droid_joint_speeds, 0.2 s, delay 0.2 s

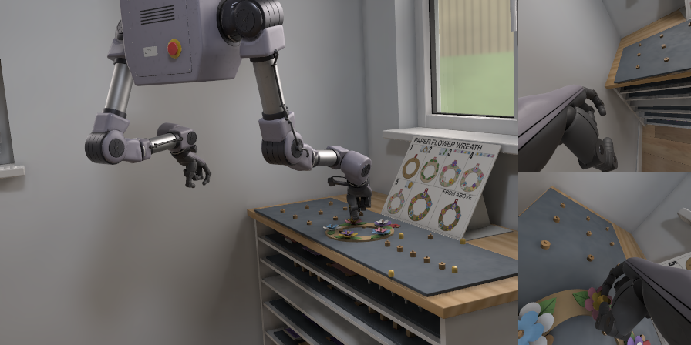R joints 8 -2 73 20 -50 -38, 504 -206 29, 1 0 -100, 88 48 0, 3, tips 15 32 107, 22 55 108, 5 45 63, -12 43 56, -28 40 50. L joints -31 1 125 -5 -57 11, 306 290 148, 0 0 -100, -99 -14 0, 23, tips 15 -20 108, 23 -73 109, 5 -43 74, -11 -40 66, -27 -37 59. Torso joints 655. Base. Camera -1202 -1167 519, 78 61 -16, 61 -79 -7

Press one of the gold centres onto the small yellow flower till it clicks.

[-0.02, 0.00, 0.08, -0.02, -0.06, 0.03, 1.00, 0.000, 0.000, 0.000, 0.000, 0.000, 0.000, 0.000, 0.000, 0.000, 0.000, 0.000, 0.000, 0.000, 0.000, 0.000, 0.00, 0.00, 0.00, 0.00, 0.00, 0.00, 0.76, 0.000, 0.000, 0.000, 0.000, 0.000, 0.000, 0.000, 0.000, 0.000, 0.000, 0.000, 0.000, 0.000, 0.000, 0.000, 0.000, 0.000, 0.000, 0.00]
